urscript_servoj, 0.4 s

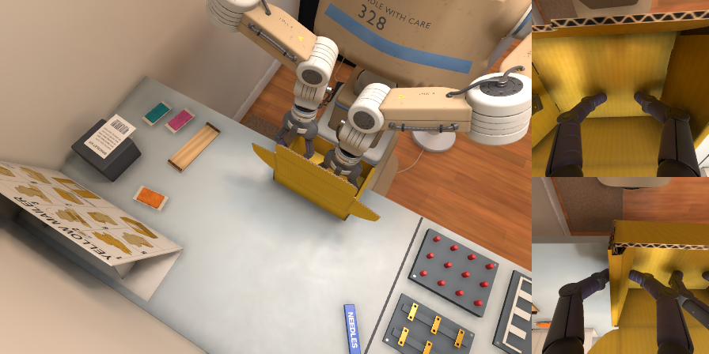R joints 96 7 -112 109 -71 -18 103, 370 -100 34, 28 2 -96, 3 100 3, 20, tips 0 -18 145, 0 19 145. L joints 98 -8 -117 84 -62 1 91, 390 32 19, 15 -1 -99, 4 100 -1, 40, tips 0 28 146, 0 -28 146. Torso joints 524. Base. Camera 784 57 873, -35 -20 -91, -51 86 1
servoj([1.6840, 0.1140, -1.9469, 1.9080, -1.2323, -0.3071, 1.8061]) # right
rq_move(215) # right
set_thumb([0.000, -0.018, 0.145]) # right
set_index([0.000, 0.019, 0.145]) # right
servoj([1.7058, -0.1442, -2.0502, 1.4631, -1.0823, 0.0198, 1.5832]) # left
rq_move(175) # left
set_thumb([0.000, 0.028, 0.146]) # left
set_index([0.000, -0.028, 0.146]) # left
set_torso([0.524])
set_base([0.000, 0.000, 0.0000])

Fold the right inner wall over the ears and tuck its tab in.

servoj([1.6659, 0.2348, -1.9388, 1.9702, -1.1433, -0.3561, 1.7116]) # right
rq_move(248) # right
set_thumb([0.000, -0.004, 0.139]) # right
set_index([0.000, -0.003, 0.137]) # right
servoj([1.6921, -0.1495, -2.0616, 1.4520, -1.0761, 0.0158, 1.5758]) # left
rq_move(167) # left
set_thumb([0.000, 0.029, 0.146]) # left
set_index([0.000, -0.032, 0.148]) # left
set_base([0.000, 0.000, 0.0001])
